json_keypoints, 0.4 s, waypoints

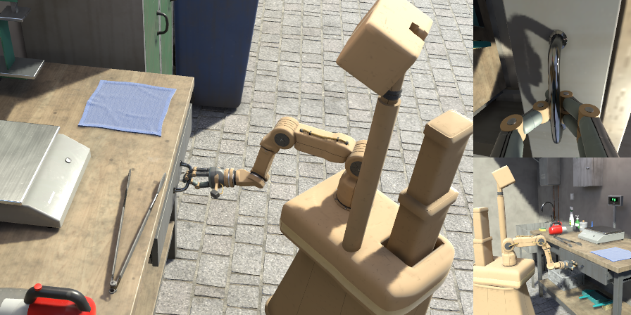R 485 301 47, 70 70 -17, 11 12 99, 0, tips 0 0 119, 10 -1 121, -10 -1 121. Camera -696 1176 1397, 56 -51 -65, -64 -77 6
{"arm": {"points": [400.9, 217.9, 66.9, 483.6, 300.2, 37.2, 485.9, 302.6, 56.9], "thumb": [0.0, 0.0, 119.4], "index": [9.7, -0.9, 121.2], "middle": [-9.7, -1.2, 121.1]}}

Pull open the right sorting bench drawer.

{"arm": {"points": [350.6, 158.6, 94.2, 420.7, 238.0, 37.0, 425.7, 244.3, 55.3], "thumb": [0.0, 23.2, 101.0], "index": [9.7, -20.3, 108.5], "middle": [-9.7, -20.4, 108.5]}}
